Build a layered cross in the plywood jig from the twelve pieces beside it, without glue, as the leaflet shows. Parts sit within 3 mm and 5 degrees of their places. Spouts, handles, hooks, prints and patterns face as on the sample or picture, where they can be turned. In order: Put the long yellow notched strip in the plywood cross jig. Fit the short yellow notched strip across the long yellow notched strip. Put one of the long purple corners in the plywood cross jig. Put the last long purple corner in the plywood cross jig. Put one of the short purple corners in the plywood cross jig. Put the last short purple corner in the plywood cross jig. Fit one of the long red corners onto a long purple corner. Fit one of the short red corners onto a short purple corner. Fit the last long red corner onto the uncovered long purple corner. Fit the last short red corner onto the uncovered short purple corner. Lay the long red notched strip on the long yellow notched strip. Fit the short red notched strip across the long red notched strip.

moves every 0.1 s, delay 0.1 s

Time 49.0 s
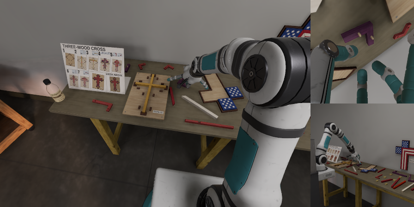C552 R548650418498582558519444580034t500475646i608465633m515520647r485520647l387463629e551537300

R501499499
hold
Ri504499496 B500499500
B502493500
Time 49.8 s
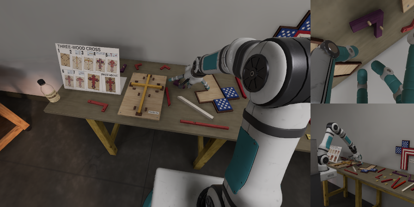C552 R549650418499582558519444580032t500476646i608465634m514519647r486520646l387463629e551537300

B515448498
B516442498
B517438498
B518436498
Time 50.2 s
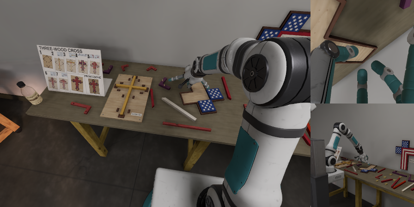C552 R548650418499582557519444580032t500476646i608465634m514519647r486520646l387463629e551537300

B519435497
B519436497
B518438498
B516441498
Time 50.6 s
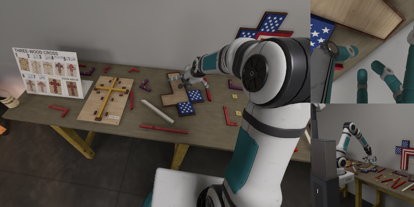C552 R548650418498582557519444580032t500476646i608465634m514519647r486520646l387463629e550537300

B515447498
B513454498
B511461499
B508470499
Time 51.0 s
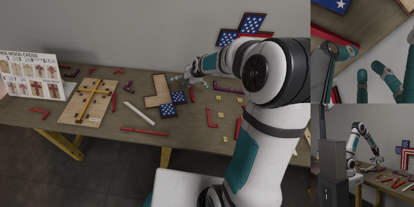C552 R548650418498582557519444580032t500476646i608465634m514519647r486520646l387463629e550537300

B506480499
B503490499
hold
hold
